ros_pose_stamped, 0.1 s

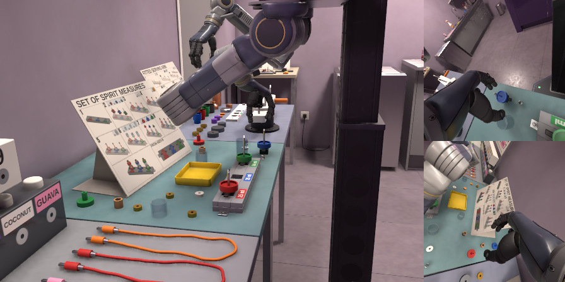R 392 -268 313, 0 0 -100, 50 87 0, 54, tips 15 12 124, 24 81 126, 6 81 126, -10 41 66, -22 39 60. L 180 -168 142, 0 1 -100, 67 74 1, 60, tips 15 -10 125, 24 -84 125, 7 -84 125, -10 -40 66, -21 -39 60. Base. Camera -16 1117 447, 26 -92 -28, -96 -26 -4
right_pose: {position: {x: 0.3918, y: -0.2685, z: 0.3132}, orientation: {x: -0.257, y: -0.967, z: -0.001, w: 0.001}}
right_gripper: {position: 0.0544}
right_thumb: {thumb_x: 0.0150, thumb_y: 0.0118, thumb_z: 0.1245}
right_index: {index_x: 0.0236, index_y: 0.0810, index_z: 0.1256}
right_middle: {middle_x: 0.0065, middle_y: 0.0813, middle_z: 0.1255}
right_ring: {ring_x: -0.0103, ring_y: 0.0406, ring_z: 0.0657}
right_little: {little_x: -0.0217, little_y: 0.0395, little_z: 0.0597}
left_pose: {position: {x: 0.1798, y: -0.1685, z: 0.1419}, orientation: {x: -0.360, y: -0.933, z: -0.004, w: 0.001}}
left_gripper: {position: 0.0597}
left_thumb: {thumb_x: 0.0147, thumb_y: -0.0097, thumb_z: 0.1245}
left_index: {index_x: 0.0239, index_y: -0.0844, index_z: 0.1254}
left_middle: {middle_x: 0.0067, middle_y: -0.0844, middle_z: 0.1254}
left_ring: {ring_x: -0.0098, ring_y: -0.0400, ring_z: 0.0660}
left_little: {little_x: -0.0210, little_y: -0.0387, little_z: 0.0598}
base: {forward: 0.0000, left: 0.0000, turn_left: 0.000}

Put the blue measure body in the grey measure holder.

right_pose: {position: {x: 0.3919, y: -0.2683, z: 0.3132}, orientation: {x: -0.257, y: -0.967, z: -0.002, w: 0.001}}
right_gripper: {position: 0.0545}
right_thumb: {thumb_x: 0.0148, thumb_y: 0.0119, thumb_z: 0.1245}
right_index: {index_x: 0.0241, index_y: 0.0815, index_z: 0.1256}
right_middle: {middle_x: 0.0064, middle_y: 0.0809, middle_z: 0.1255}
right_ring: {ring_x: -0.0104, ring_y: 0.0409, ring_z: 0.0655}
right_little: {little_x: -0.0212, little_y: 0.0395, little_z: 0.0594}
left_pose: {position: {x: 0.1745, y: -0.2024, z: 0.1320}, orientation: {x: -0.380, y: -0.925, z: -0.001, w: -0.001}}
left_gripper: {position: 0.0602}
left_thumb: {thumb_x: 0.0148, thumb_y: -0.0094, thumb_z: 0.1245}
left_index: {index_x: 0.0239, index_y: -0.0846, index_z: 0.1255}
left_middle: {middle_x: 0.0067, middle_y: -0.0845, middle_z: 0.1254}
left_ring: {ring_x: -0.0098, ring_y: -0.0402, ring_z: 0.0656}
left_little: {little_x: -0.0207, little_y: -0.0386, little_z: 0.0598}
base: {forward: -0.0002, left: 0.0001, turn_left: 0.000}
